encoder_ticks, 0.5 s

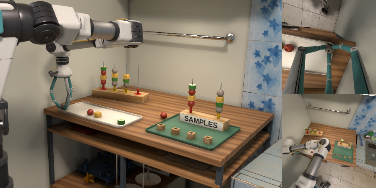R joints 46 82 -60 123 76 -80 40, 434 -431 25, 0 0 -100, 100 1 0, 23, tips 0 -17 198, 15 9 199, -16 10 199. Torso joints 328. Base. Camera -1031 156 501, 79 -56 -26, -57 -82 2
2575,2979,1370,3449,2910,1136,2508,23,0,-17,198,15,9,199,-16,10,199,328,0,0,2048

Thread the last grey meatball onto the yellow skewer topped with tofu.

2599,2999,1395,3452,2950,1106,2489,8,0,-11,197,7,4,196,-7,4,196,328,0,0,2048
